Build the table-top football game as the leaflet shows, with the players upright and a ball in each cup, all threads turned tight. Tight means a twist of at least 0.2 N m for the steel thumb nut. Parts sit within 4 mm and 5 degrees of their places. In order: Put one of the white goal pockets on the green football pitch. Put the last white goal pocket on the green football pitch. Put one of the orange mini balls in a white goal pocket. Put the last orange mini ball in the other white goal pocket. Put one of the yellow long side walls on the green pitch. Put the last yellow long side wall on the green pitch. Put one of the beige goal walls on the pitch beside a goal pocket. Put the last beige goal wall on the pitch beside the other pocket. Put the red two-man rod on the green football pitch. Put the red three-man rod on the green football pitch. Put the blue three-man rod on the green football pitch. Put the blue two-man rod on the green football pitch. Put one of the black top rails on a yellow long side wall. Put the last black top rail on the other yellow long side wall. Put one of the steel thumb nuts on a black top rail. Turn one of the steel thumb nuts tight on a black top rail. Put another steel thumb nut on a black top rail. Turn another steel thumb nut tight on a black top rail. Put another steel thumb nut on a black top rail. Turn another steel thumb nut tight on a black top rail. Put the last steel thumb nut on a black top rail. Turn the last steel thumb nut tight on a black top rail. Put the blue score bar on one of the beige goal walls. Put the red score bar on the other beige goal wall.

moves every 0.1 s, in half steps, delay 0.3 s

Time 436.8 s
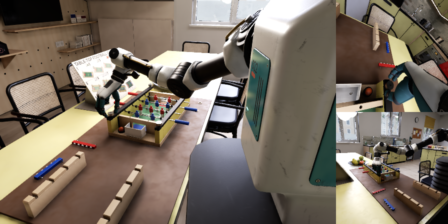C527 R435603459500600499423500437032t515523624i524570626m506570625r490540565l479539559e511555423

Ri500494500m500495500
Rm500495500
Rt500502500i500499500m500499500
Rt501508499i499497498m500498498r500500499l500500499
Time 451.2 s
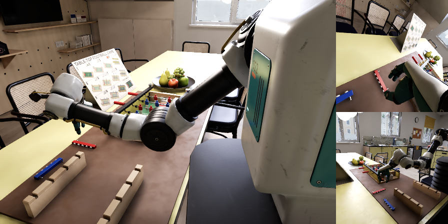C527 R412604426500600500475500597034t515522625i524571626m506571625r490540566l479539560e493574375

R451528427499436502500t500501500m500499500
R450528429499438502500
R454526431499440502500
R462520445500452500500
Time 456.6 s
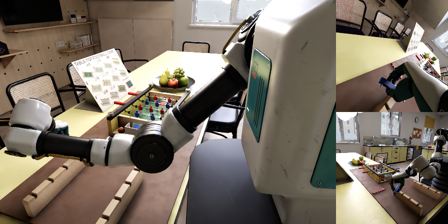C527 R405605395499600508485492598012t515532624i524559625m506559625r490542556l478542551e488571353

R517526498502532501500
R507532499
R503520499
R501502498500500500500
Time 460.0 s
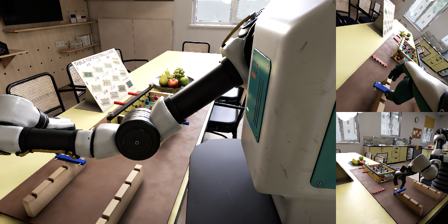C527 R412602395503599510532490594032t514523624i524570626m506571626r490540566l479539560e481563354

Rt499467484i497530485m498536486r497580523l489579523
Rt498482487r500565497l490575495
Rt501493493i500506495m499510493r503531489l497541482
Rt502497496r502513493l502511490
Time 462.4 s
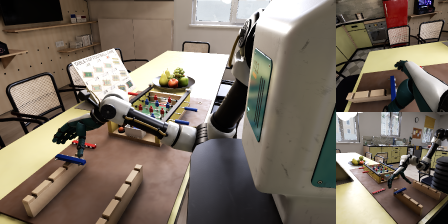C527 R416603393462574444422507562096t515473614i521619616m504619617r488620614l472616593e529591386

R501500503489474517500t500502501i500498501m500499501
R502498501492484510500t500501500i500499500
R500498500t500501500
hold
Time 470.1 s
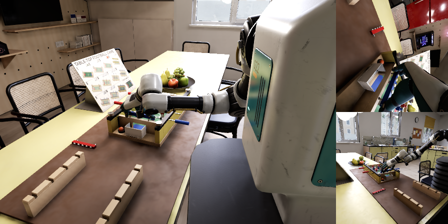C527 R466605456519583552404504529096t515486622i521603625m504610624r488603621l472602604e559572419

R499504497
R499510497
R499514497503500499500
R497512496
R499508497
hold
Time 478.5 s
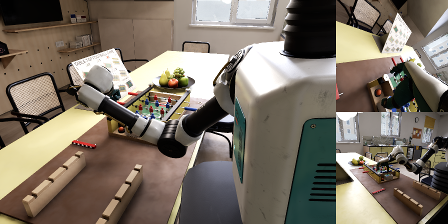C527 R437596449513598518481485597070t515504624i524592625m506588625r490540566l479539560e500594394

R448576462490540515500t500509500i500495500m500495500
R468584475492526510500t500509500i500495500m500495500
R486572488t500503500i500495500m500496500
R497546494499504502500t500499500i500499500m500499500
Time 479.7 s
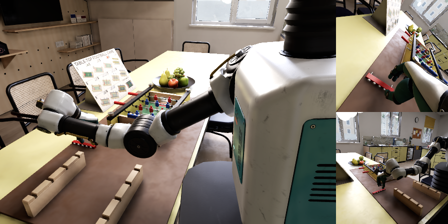C527 R415619434500600500534500594029t515525624i524569625m506570625r490540565l479539559e480582380

hold
R504512497
R504530497501498503500
R504540497
R502534497
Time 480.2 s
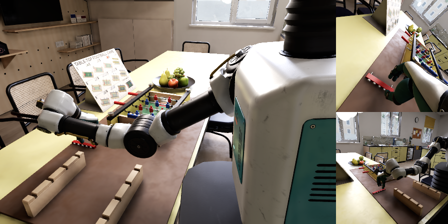C527 R415619435500600500534500594031t515523624i524570625m506571625r490540566l479539560e480582380

R501518498500500500500
hold
R503496499
Rt500504500i500496500m500496500
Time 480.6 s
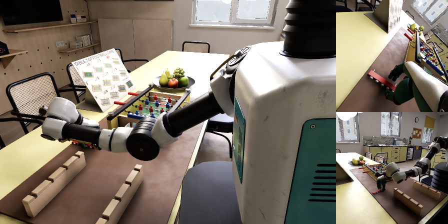C527 R415626434499600500533500594032t515523624i524570625m506571625r490540566l479539560e482584379

hold
Rt500504500i500496500m500496500
Rt500503500i500496500m500496500
Rt500503500i500496500m500496500
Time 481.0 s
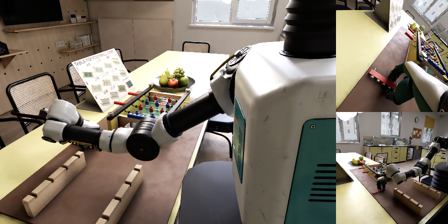C527 R415627435499600500533500594028t515525624i524568625m506569625r490540566l479539560e482584379

Rt500503500i500496500m500496500
Rt500504500i500495500m500496500
Rt500504500i500495500m500496500
Rt500501500i500499500m499500500
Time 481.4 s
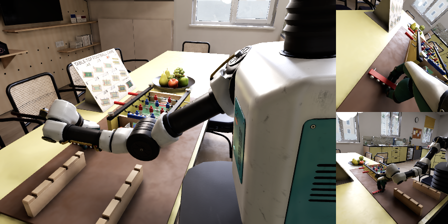C527 R415627435499600500533500594019t515529624i524563625m506564625r490540566l479539560e482584379

Rt500505498i499498499m500499499r500500499l500500499
Rt501510497i499497498m500497498r500500497l501500497
Ri499496498m500496498
R502494497t501510498i499495499m500495499r500500497l501501497
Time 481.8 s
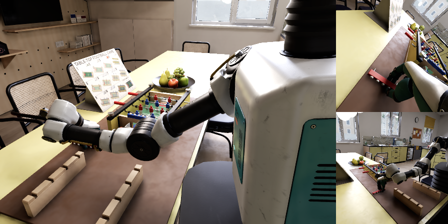C527 R415627435499600500533500594017t515529625i524561626m506562625r490540566l479539560e482584379

R502484497t501509498r500500497l501500497
R501472498r500500497l500500498
R501464498m500495498r500500497l500500498
R503466499
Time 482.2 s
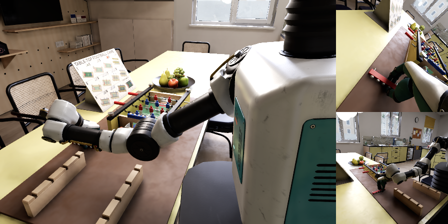C527 R415627434499600500533501594016t515531624i523562625m506562625r490540563l479540556e482584379

R501476498r500501497l500501498
hold
hold
Rm499496498r499501499l500501498
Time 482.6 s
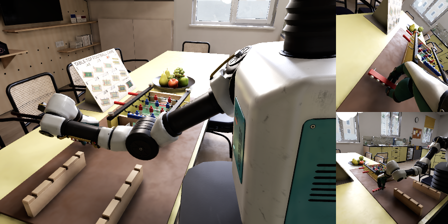C527 R415622434499600500533500594015t515530624i523561626m507561625r491540560l479540554e482584380

hold
R501484494500496500500
R499462490500490500500r500501499
R496450479500474500500
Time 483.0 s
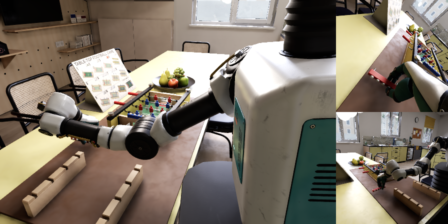C527 R415621434499600500533500594015t515530624i523561626m506561625r490541557l479541552e481584380

R489450462500454500500
R487460449500440500500
R484464446501434503500
R484468446501432503500
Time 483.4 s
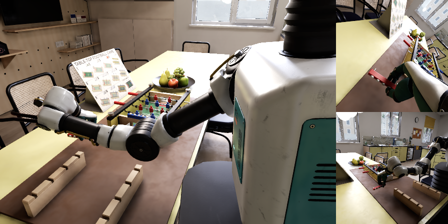C527 R414614432499600499521501598016t515530624i523561626m506561625r490542556l478541551e482584379

R483470447499432502500
R483470447499432502500
R483470447499434502500
R484470446501434503500t499509497i500495498r500501499
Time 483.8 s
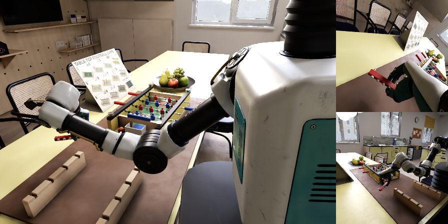C527 R411607421498600499475500597016t515530624i523561626m506561625r490542556l478541551e487591374

R484470446499434502500
R484470446499432502500
R485470448500432500500
R483470447501434503500
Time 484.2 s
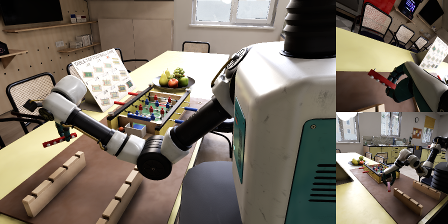C527 R407603412498600498438500579016t515530624i523561626m506561625r490542556l478541551e489594371

R483468447499434502500
R484468446499434502500t502509498
R485468448499434502500
R487474454499440502500
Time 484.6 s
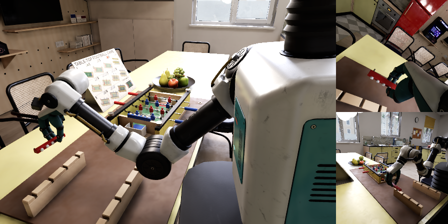C527 R403597400498600498407499536015t514530624i524561625m506561625r490543556l478541551e489593371

R488478464499454502500
R495486477500472500500
R500490488500488500500
hold
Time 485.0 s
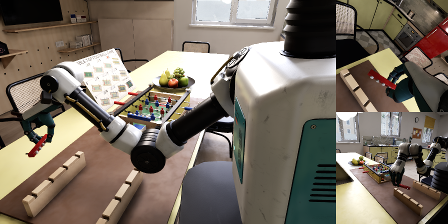C527 R400592390499600497400499493016t515530624i524561625m506561625r490543556l478541551e485590373

hold
hold
B500500499
B497501489
B491502472
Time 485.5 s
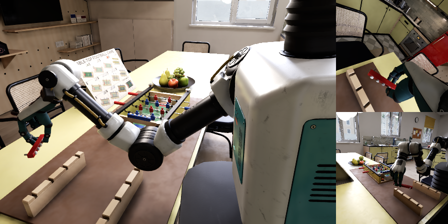C527 R400591388499600497401499484016t515530624i524561625m506561625r490543556l478541551e484588374

B486504455
B484505447
B485505449
B488503461
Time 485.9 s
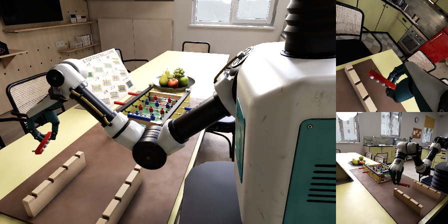C527 R405591395499600497401499490016t515530624i524561625m506561625r490543556l478541551e488588375

B494501479
hold
hold
hold
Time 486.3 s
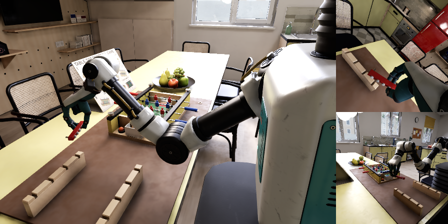C527 R422590409498600497400498502016t515530624i524561625m506561625r490543556l478541551e502588380

hold
hold
hold
hold
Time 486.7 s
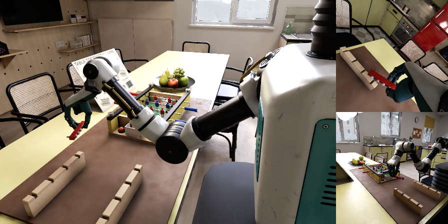C527 R423591411499600497400499503016t515530624i524561625m506561625r490543556l478541551e503588381

hold
R496502491500490500500
R489508483500476500500
R481516473499460502500
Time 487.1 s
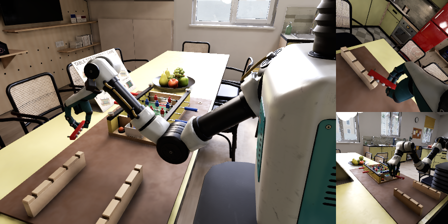C527 R423591411499600497400499503016t515530624i524561625m506561625r490543556l478541551e503588381

R475522466501450503500
R473528462501444503500
R472530459499442502500
R473534462499446502500
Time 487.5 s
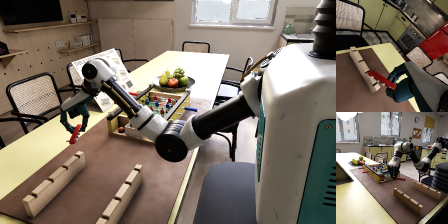C527 R421593408499600496401498488016t515530624i524561625m506561625r490543556l478541551e502587381

R477542467499452502500
R487546479499470502500
R496540491
R502524497
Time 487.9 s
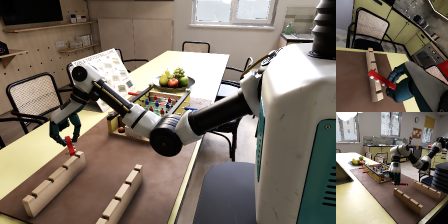C527 R414601400500600496415497447016t515530624i524561625m506561625r490543556l478541551e499583382

hold
hold
hold
R502504497502500501500
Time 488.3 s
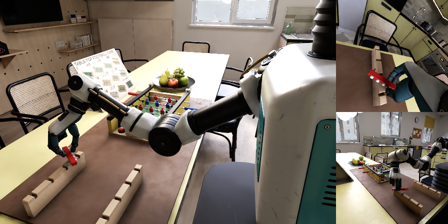C527 R413608398499600495420497440016t515530624i524561625m506561625r490543556l478541551e498582381

R502510497503502502500
R502514497
R504512497503502504500t501507499i499496499m500497499
Rt500502500i500499500m500499500
R502500497t500499500i500501500m500501500
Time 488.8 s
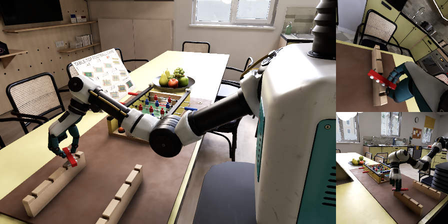C527 R413610398499600496420497440016t515530624i524561625m506561625r490543556l478541551e499583381

Rt500497500i500503500m500503500
Rt500495500i500505500m500505500
R501496498t500494500i500508500m500507500r500500503l500500503
Rt500497500m500506500r500499503l500499503
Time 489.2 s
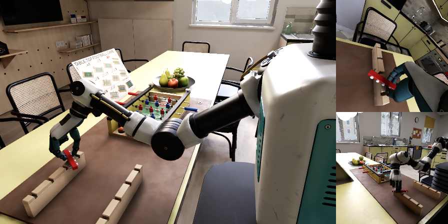C527 R413612398497600497420496441017t515529624i524562625m506562625r490543556l478541551e500585380

Rr500498507l501498506
Rr500499503l500499504
Rr500500502l500500503
R501492498r500500502l500500502
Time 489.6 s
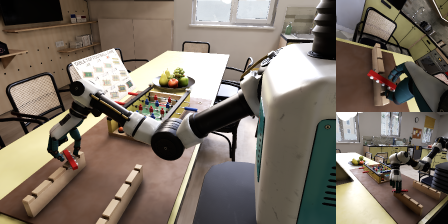C527 R413612398497600497420496441030t515524624i524569625m506569625r490542558l478541553e500585380

R501476498
R502456497r500500502l500500502
R502446497r500500502
R502450497l501500501
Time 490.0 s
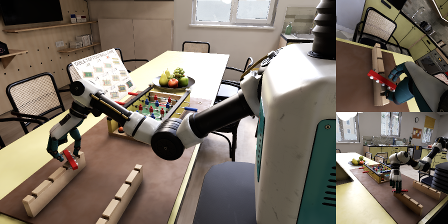C527 R413612398497600497420496441031t515524624i524570625m506570625r490541562l478540557e500585380

R501468498
Rr500499501
hold
hold
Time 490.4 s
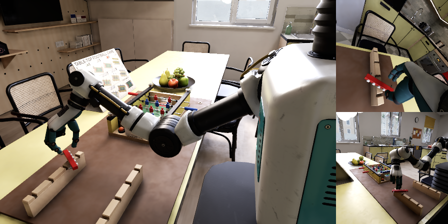C527 R413603398497600497420496441031t515524624i524570625m506570625r490541565l478540559e498582381

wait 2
Rt500493501i500510500m500504500r500500501
Rt499474500i500530497m500518500r499500512l500499506
Rt499456493i498542491m499537495r497523541l499505528
Rt500454486i497544484m498550485r496566545l494539545
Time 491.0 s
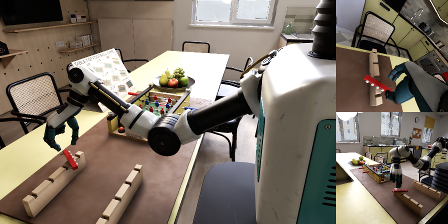C527 R413602398497600497420496441032t515523624i524571625m506571625r490540566l479540559e497582381

Rt499466484m498537487r497582525l491579522
Rt498482488i499517490m499519491r500562500l490575497
Rt501493493m500509494l496542482
Rt502497496m500505496r501513493l500513489
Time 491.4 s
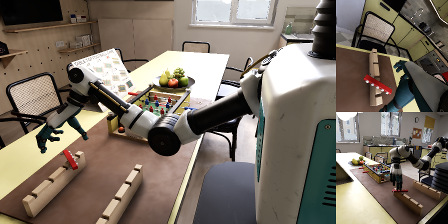C527 R413602398497600497420496441096t514476617i522619614m505616617r487581615l476560601e497582381

R502496497498502499500t502500499i500499500m500502498r500507496l501506494
R504496497491512500500i500499500
R504498497483524502500t500501501i500499501r500499501l501500500
R505500498472536505500t500502502i500498502m500499501
